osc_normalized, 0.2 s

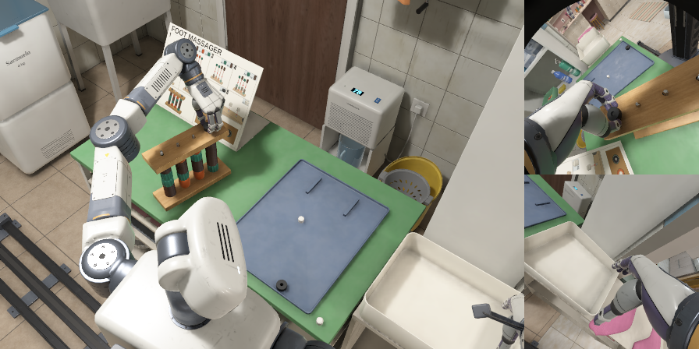R 354 -517 272, 0 0 -100, 100 0 0, 96, tips 15 -12 123, 21 106 124, 4 106 125, -13 107 122, -28 104 102. L 615 353 217, 0 -1 -100, 27 96 -1, 23, tips 15 -27 125, 24 -64 125, 7 -65 125, -10 -43 56, -22 -42 51. Base. Camera -203 -269 1186, 57 31 -76, 48 -88 0

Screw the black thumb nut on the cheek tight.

[0.000, 0.000, 0.000, 0.000, 0.000, 0.000, -1.00, 0.000, 0.000, 0.000, 0.000, 0.000, 0.000, 0.000, 0.000, 0.000, 0.000, 0.000, 0.000, 0.000, 0.000, 0.000, 0.000, -0.006, 0.000, -0.004, -0.002, 0.088, 0.50, 0.006, 0.062, 0.011, 0.002, -0.034, 0.007, 0.000, -0.031, 0.007, 0.000, 0.000, 0.000, 0.000, 0.000, 0.000, 0.000, 0.000, 0.000]
